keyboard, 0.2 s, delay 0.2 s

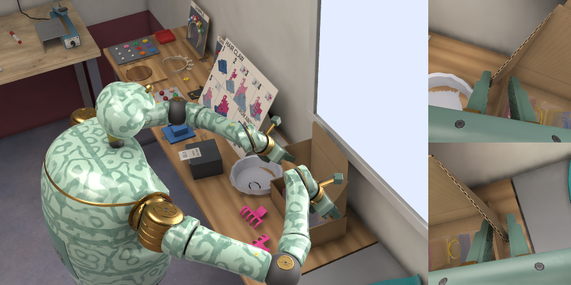R 253 1319 1233, 53 82 20, 34 1 -94, 20. L 143 1316 1488, 61 71 36, 50 1 -87, 25. Base. Camera 1479, -5 64 77, 100 8 0

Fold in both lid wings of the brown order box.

R> a8 w9 x6 L> d2 s12 x8
